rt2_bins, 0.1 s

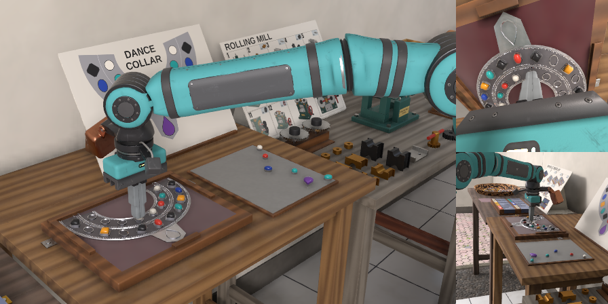R 843 333 866, 1 0 -100, 34 94 0, 0. Camera 255 1126 1450, 40 -81 -43, -89 -45 1

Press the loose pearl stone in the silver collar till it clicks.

0 129 129 137 128 128 128 255
